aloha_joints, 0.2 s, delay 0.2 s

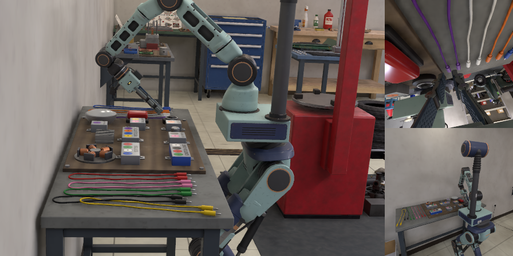R joints 11 42 -10 97 -8 86 -17, 323 -165 53, -73 0 -69, -1 -100 0, 19. Torso joints 306. Base. Camera 440 2002 548, -12 -96 -25, -99 11 5
[0.191, 0.742, -0.179, 1.685, -0.143, 1.495, -0.293, 0.13, 0.306, 0.000, 0.000, 0.000]

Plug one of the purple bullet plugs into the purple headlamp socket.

[0.198, 0.737, -0.182, 1.784, -0.154, 1.389, -0.291, 0.13, 0.306, 0.000, 0.000, 0.000]
